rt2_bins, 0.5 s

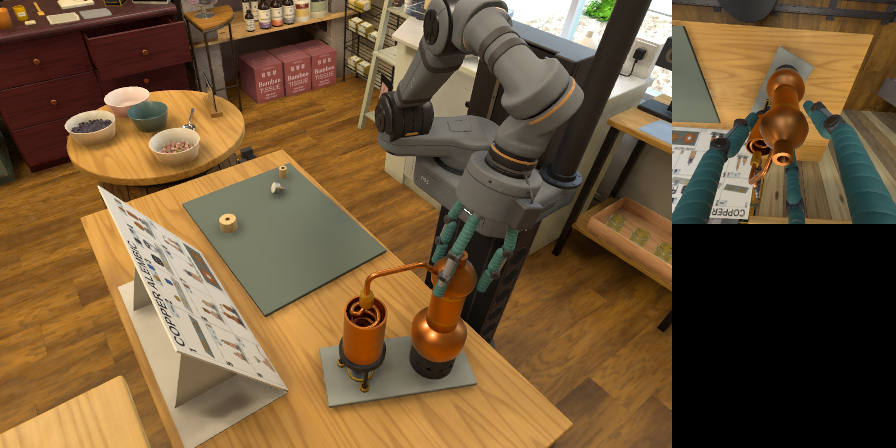R 391 277 1092, 25 -1 -97, -70 69 -18, 80. Base. Camera 827 571 1641, -43 -61 -67, -83 56 1

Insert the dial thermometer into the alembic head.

0 117 128 166 128 128 128 95 128 128 128
